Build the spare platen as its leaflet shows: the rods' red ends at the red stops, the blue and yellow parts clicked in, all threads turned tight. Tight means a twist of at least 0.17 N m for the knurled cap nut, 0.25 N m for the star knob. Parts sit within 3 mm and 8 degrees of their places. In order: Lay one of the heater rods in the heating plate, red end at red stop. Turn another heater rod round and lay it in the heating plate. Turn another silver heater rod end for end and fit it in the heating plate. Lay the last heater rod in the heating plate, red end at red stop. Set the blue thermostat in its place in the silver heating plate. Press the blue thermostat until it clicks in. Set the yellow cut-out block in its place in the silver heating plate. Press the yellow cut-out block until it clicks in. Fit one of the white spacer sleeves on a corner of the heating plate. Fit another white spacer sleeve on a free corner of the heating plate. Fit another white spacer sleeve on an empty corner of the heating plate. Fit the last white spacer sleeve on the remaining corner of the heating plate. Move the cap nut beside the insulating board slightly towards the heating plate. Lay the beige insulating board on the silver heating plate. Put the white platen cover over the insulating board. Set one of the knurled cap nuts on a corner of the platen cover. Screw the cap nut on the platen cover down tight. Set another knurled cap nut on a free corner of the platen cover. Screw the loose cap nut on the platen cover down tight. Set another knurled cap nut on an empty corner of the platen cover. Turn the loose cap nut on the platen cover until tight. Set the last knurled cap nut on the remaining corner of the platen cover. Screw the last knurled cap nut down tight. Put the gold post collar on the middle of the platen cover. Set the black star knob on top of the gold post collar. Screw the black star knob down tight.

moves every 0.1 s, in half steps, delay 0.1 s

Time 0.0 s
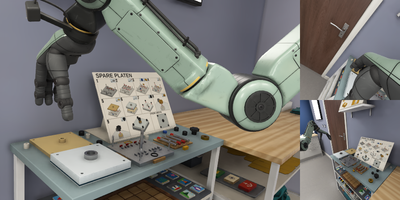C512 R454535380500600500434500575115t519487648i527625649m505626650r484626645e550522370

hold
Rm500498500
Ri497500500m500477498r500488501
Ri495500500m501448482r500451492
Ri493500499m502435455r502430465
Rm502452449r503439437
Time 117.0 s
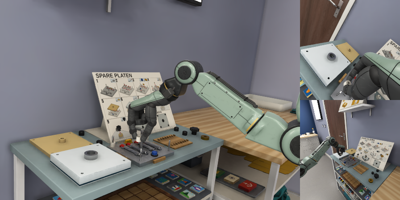C512 R501572447495600502412495548003t520540648i521570650m508555576r487552568e602548396

R504520501
R500508500
hold
hold
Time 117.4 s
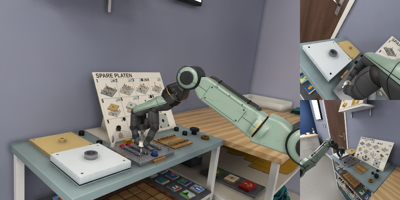C512 R501575447495600501412495548003t520540648i521570650m508555576r487552568e603548395

R502506501
R502514501502500501500
R500518500
R500516500
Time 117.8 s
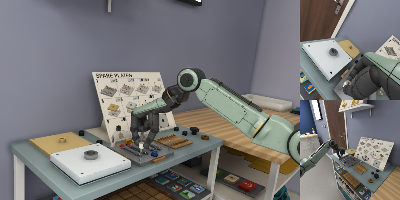C512 R501578448495600502412495548003t520540648i521570650m508555576r487552568e604548395

hold
R500502500
hold
hold
R500512500
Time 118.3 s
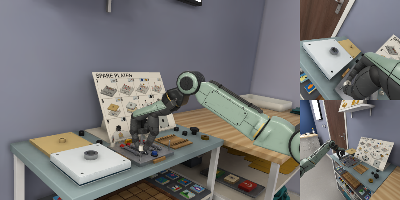C512 R501579448495600502412495548003t520540648i521570650m508555576r487552568e604548395

R500524500
R502534501
R502536501
R500528500
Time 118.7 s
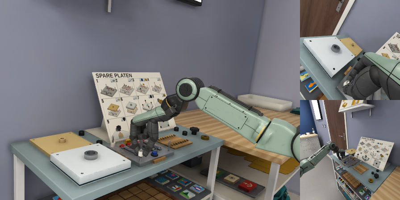C512 R502585448495600502412495548003t520540648i521570650m508555576r487552568e606548394

R500518500t501511497i501489497
R500510500t500504499i500496499
Rt500499500i500500499
Ri500501500
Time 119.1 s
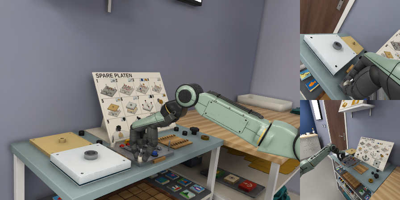C512 R502588448495600502412495548005t520539649i521571650m508555576r487552568e606548393

Rt500499500
Ri500501500
Rt500497500i499502500
Rt500493500i499508500m500499503r500499503
Rt500494500m500499504r500499506
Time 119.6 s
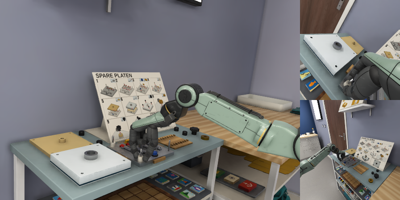C512 R502588448495600502412495548008t520536649i521573650m508555576r487552568e606548393

Rt499497500m500498509r500499506
Rm500499504r500499507
Rm500497506r500499506
Rt500501500m500499504r500498505
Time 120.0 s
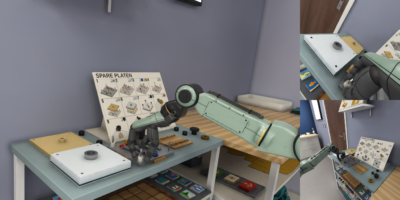C512 R502588448495600502412495548015t519532649i520580650m508552583r487550576e606548393

Rm500499504
hold
Rm500501502
hold
R500496500
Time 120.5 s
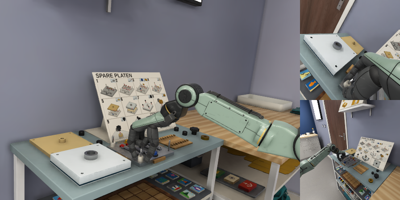C512 R502588448495600502412495548014t519533649i520580650m508551588r487548579e606548393

R500480500m500501501
R500460500t500499500
R502436501
R506422505500504500500
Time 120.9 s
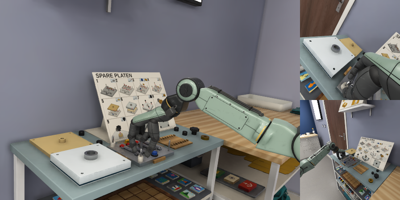C512 R502577448495600502413494548015t519532649i520580650m508552589r487548579e605548394

R521444515498512499500
R535478530500522497500
R550504558500538497500
R557516585498552499500
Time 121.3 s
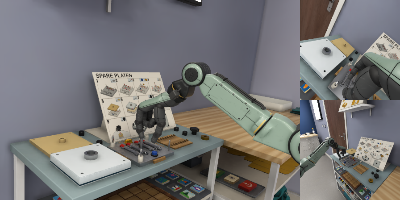C512 R509573455496600502422495563015t519532649i520580650m508552589r487548579e605548394

R542520606500554500500
R518520619501552498500
R496518625502548497500
R480514626502542497500
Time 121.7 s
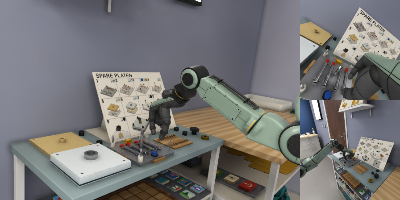C512 R515577480497600503452496588015t519532649i520580650m508552589r487548579e597548401

R470512624503536500500
R465510617503532500500
R465514596503526500500
R471520571503520500500
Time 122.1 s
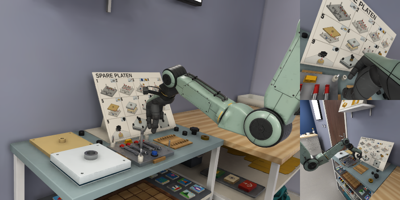C512 R508580505499600503475497597015t519532649i520580650m508552589r487548579e581543417

R484524540503512500500
R493524517
R498516503
hold
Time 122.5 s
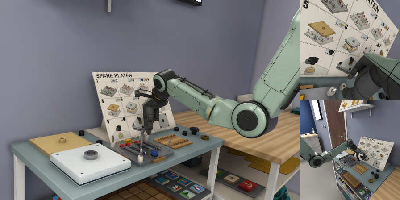C512 R506585510500600504480496598015t519532649i520580650m508552589r487548579e578542420

R500500500502500501500
hold
R500502500
R500514500
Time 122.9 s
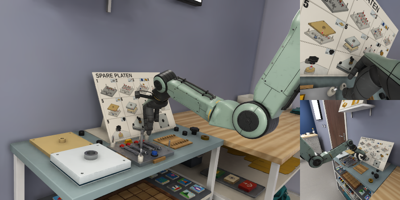C512 R506585510499600504480495598015t519532649i520580650m508552589r487548579e578542420

R499528502t500502500i500498500
R500534500t500505500i500495500
R500528500i500495500
R500516500t500505500i501494500
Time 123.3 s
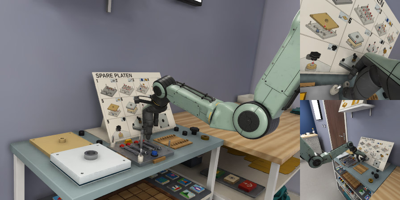C512 R506591510499600504480496598010t519536649i521576650m508552589r487548579e579542419

R500504500t500504500i501494500
Rt500504500i500494500
R500504500t500505500i500494500
Rt500504499i500497499
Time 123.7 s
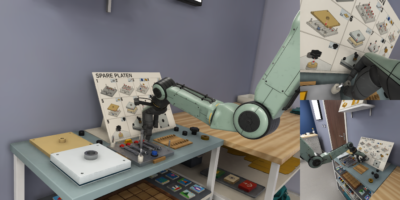C512 R506591510499600504480495598005t519537649i521571651m508552589r487548579e578542419

Rt501510497i501492497m500500498r500500498
Rt502515495i502487495m500500496r500500496
Rt502516495i502486495
R500500500t502516495i502485495m500500496r500500496
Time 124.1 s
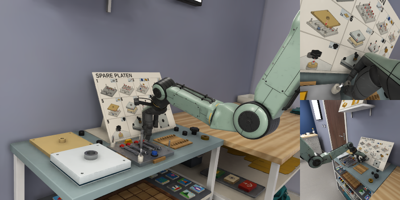C512 R506592510499600504480496598003t519539648i521570650m508552586r487548576e578542419

R501482498m500500496r500500497
R504462495t503515496m500500496r500500497
R515450476502494501500m500500496r500501497
R528450454500486500500
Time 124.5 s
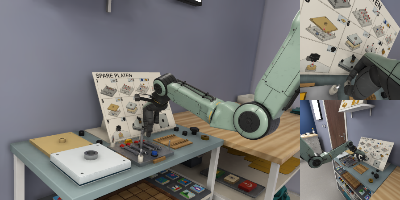C512 R507585508499600505478495597003t518540648i521570650m508553581r487549572e580543418

R543454427500480500500m500500496r500501497
R554460411500476500500
R560464400498472499500m500500497r500501497
R560466400498470499500m500501498
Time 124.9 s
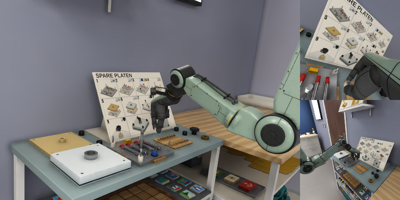C512 R518575490498600505462494592003t518540648i521570650m508553578r487550569e594547404

R551476416497476500500
R540490435497482500500t504515496m500501499r500502499
R524508460498488499500
R510520483
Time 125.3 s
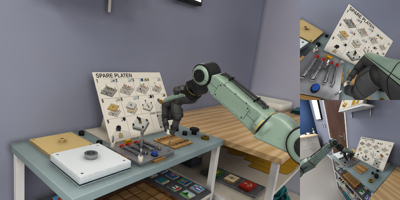C512 R527573475497600505449494586003t518539649i521570650m508554576r487552567e606548393

R501516496498498499500
hold
R500502500
hold
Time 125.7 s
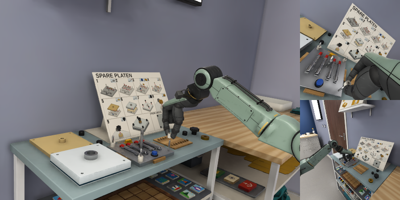C512 R527575474497600504448495585003t519539649i521570650m508554576r487552567e606548392

hold
hold
R500508500498500499500
R501514498
R501516498
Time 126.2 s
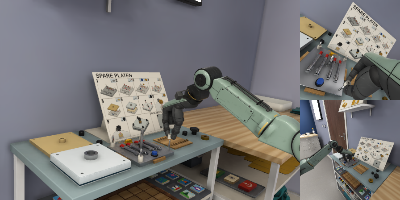C512 R527577474498600503448496585003t519539649i521570650m508554576r487552567e606548392

R501516498
hold
hold
Rt504516495
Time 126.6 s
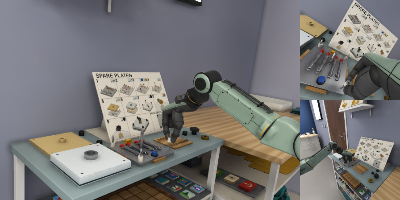C512 R527579474498600504448496585003t519539649i521570650m508554576r487552567e607548392

hold
R500502500
R500512500
R500524500
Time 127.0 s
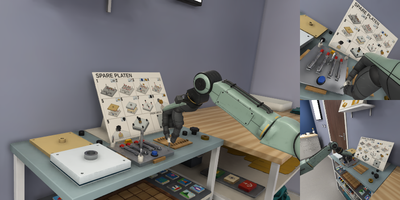C512 R527581474498600503448496585003t519540648i521570650m508554576r487552567e607548391

R500532500
R500536500
R500530500
R500518500t503511497i502489497
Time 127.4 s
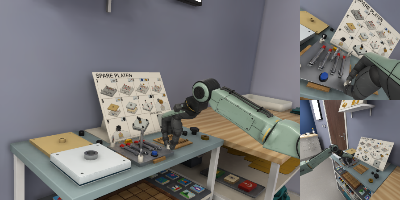C512 R527587474498600503448496585003t519540648i521570650m508554576r487552567e608548390

R500508500t501504499i500496499
Rt500499500i500500499
Ri500500499
Rt500499500i500501500
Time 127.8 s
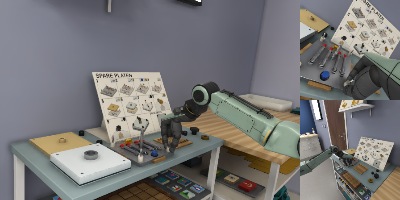C512 R527588474498600503448496585006t519538649i521571650m508554576r487552567e609548390

R500500500i500501500
Rt500497500i499503500
Rt501493500i499508500m500499503r500498503
Ri499508500m500497505r500497507
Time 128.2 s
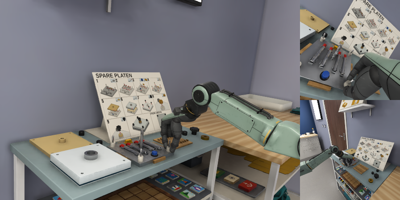C512 R527588474498600504448496585010t519535649i521575650m508554576r487552568e609548390

Rt500497500i499505500m500499509r500497508
Rr500498508
Rt500501500m499500505r500499506
Rm499499504r500500504
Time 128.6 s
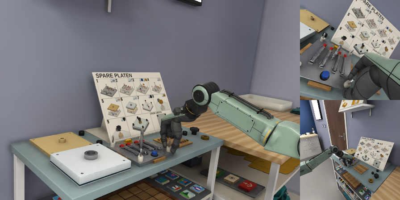C512 R527588474498600504448496585015t519532649i520580650m508552585r487548578e609548390

Rm500500503
Rm500500503
Rm500501502
hold
R500498500
R500488500
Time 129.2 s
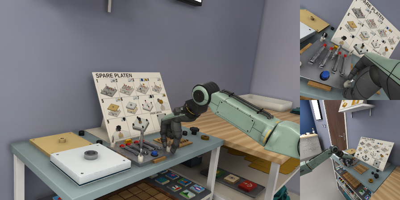C512 R527588474498600504448496585015t519532649i520580650m508552589r487548579e609548390

R500476500
R500462500
R500454500t500499500i500501500
R500462500t500496500i499504500
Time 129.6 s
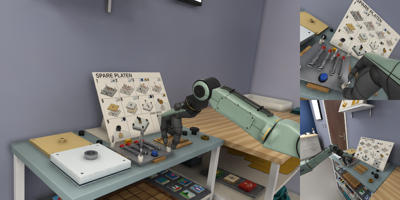C512 R527582474498600504448496585015t519532649i520580650m508552589r487548579e608548391

R500476500
R500490500
Ri500501500
hold
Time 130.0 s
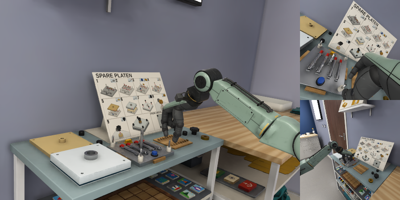C512 R527577474498600504448496585021t519528649i520584650m508552589r487548579e607548392

hold
R500498500
Re498510503
R500498500e494522505
Re493530507
Re491530509
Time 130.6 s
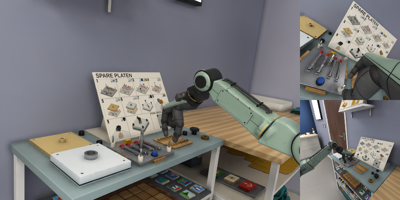C512 R527577474498600504448496585021t519528649i520584650m508552589r487548579e606552393

R500500500e493526507
R500502500e494518505
Re498510503
hold
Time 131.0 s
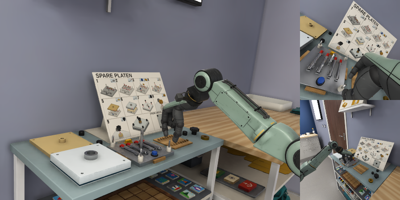C512 R527577474498600504448496585021t519528649i520584650m508552589r487548579e605556394

hold
R492490501498502499500
R479480502496506499500
R450468504492510497500
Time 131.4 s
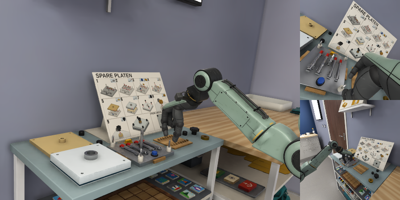C512 R526575474498600503449496586021t519528649i520584650m508552589r487548579e602556397

R422458505489514495500
R401458507493508493500
R390466509500498490500
R385478509507484490500
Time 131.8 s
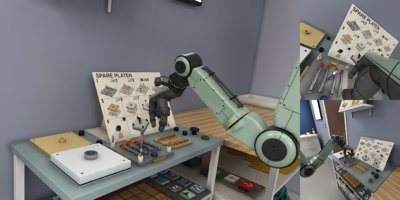C512 R508567476503600498455503589021t519528649i520584650m508552589r487548579e581552410

R384488510515472489500
R383502512522460486500
R383512515526452484500
R387524517529448484500
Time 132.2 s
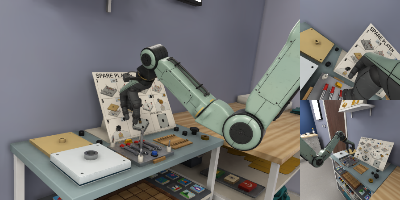C512 R483566479513599512435499576021t519528649i520584650m508552589r487548579e564546416

R390530522528448481500
R401534527524454483500
R409534533518460488500
R420536539512468494500
